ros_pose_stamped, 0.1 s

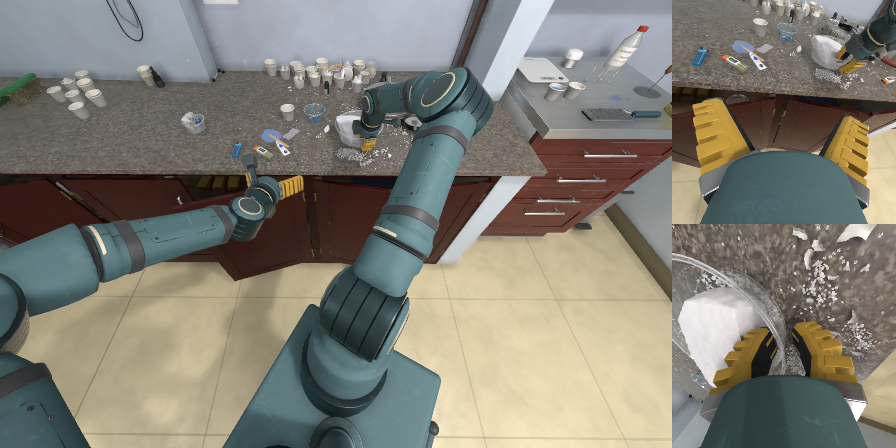R 317 -777 33, 21 -24 -95, -62 71 -32, 19. L 405 -400 137, 32 -87 -36, -93 -36 3, 87. Camera 44 -63 611, 27 -50 -82, -88 -48 0
right_pose: {position: {x: 0.3171, y: -0.7771, z: 0.0334}, orientation: {x: -0.347, y: 0.924, z: -0.150, w: 0.059}}
right_gripper: {position: 0.0191}
left_pose: {position: {x: 0.4052, y: -0.4004, z: 0.1370}, orientation: {x: 0.686, y: -0.460, z: 0.456, w: 0.331}}
left_gripper: {position: 0.0871}

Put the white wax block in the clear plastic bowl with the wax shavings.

right_pose: {position: {x: 0.3129, y: -0.7715, z: 0.0484}, orientation: {x: -0.348, y: 0.923, z: -0.151, w: 0.058}}
right_gripper: {position: 0.0170}
left_pose: {position: {x: 0.4051, y: -0.4002, z: 0.1371}, orientation: {x: 0.687, y: -0.461, z: 0.455, w: 0.331}}
left_gripper: {position: 0.0866}
